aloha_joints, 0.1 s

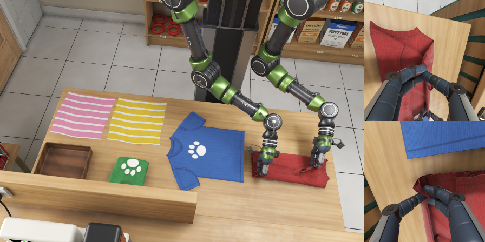R joints -60 17 66 -60 -64 -97, 465 182 34, 33 -3 -94, -94 8 -33, 0, tips 0 -4 140, 12 7 144, -12 8 144. L joints 49 -16 106 66 -58 103, 432 407 78, 49 -6 -87, 86 -11 49, 0, tips 0 2 140, 12 -5 144, -12 -6 144. Torso joints 688. Base. Camera 1111 -173 1356, -56 -1 -83, -7 100 4
[0.854, -0.280, 1.844, 1.151, -1.020, 1.794, 0.00, 0.000, 0.002, 0.140, 0.012, -0.005, 0.144, -0.012, -0.006, 0.144, -1.038, 0.294, 1.151, -1.040, -1.118, -1.694, 0.00, 0.000, -0.004, 0.140, 0.012, 0.007, 0.144, -0.012, 0.008, 0.144, 0.688, 0.000, 0.000, 0.000]

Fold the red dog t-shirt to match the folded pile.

[0.908, -0.299, 1.805, 1.218, -1.045, 1.695, 0.00, 0.000, -0.014, 0.130, 0.012, 0.011, 0.135, -0.012, 0.011, 0.136, -1.092, 0.276, 1.124, -1.171, -1.140, -1.580, 0.00, 0.000, 0.013, 0.131, 0.012, -0.010, 0.136, -0.012, -0.009, 0.136, 0.688, 0.000, 0.000, 0.000]
